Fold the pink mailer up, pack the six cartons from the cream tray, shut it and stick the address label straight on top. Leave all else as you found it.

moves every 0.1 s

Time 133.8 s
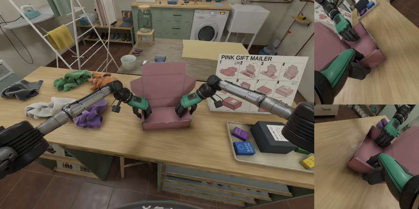C547 R537636360500600500400500494022t516536623i521572625m504573625r487572621l473570609e588562291 L479637357500600500400500493003t515459622i520441624m505441623r488440620l472440609e416574287 E500546

R502502502t504534482i499480494m500487496l499499500
R502502502500500500500i499480494m500486496r501494499l500498500
R501502502t504531484r501494499
R499501502r501494499l500497500
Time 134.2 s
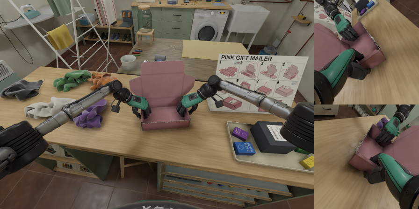C547 R539637361500600500400500494004t515545620i520564623m504565623r488566621l473568609e587562291 L478637357500600500400500492003t515460622i519442624m505442623r488441620l472441609e415574287 E500546

Rt504524487i500486496m500493498r500497500 Ll500502500
hold
Rt504525487m501492498r500497499l500498499
Rt504526486i499485495m501491497r500496499l500497499 Li501514495m500512493l501500500
hold
Rl500499500 Lt501480491i500511496m500510495r500502499
Lt500493498i499504499m500503499r500501500l499500500
Lt500501500i499500500m500499500r500499500l499500500
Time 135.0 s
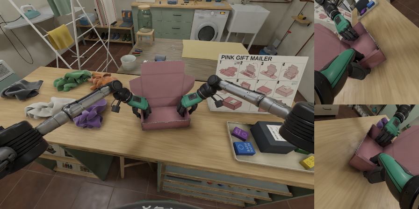C547 R539637361500600500400500494004t515545621i520563624m504564624r488565621l472565609e587562292 L479637357500600500400500492004t515461623i520442624m505442623r488441620l473441609e415574287 E500546

Lt500501500i499499500m500499500r500498500l499499500
Lt500501500i499498500m500498500r500498500l500498500
Lt500501500i499497500m500497500r500497500l500497500
Lt500507500i500493500m500494501r500494501l500493500
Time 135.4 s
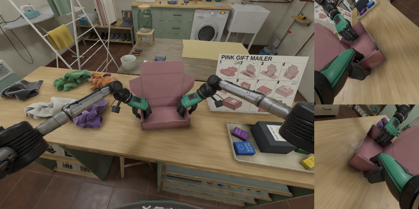C547 R538637361500600500400500494004t515545621i520563624m504564624r488565621l472565609e586562292 L479638356500600500400500492010t515464623i519439625m505439623r488439620l472439609e415574286 E500546

Lt500513500i501491500m500491501r500491501l501490500
Rt504526487m500490496r500496499l500498500 Lt500513501i501494501m500494502r500494501l500491500
L500500500t500507501i501497501m500496501r500496501l500493500
Ll500497500
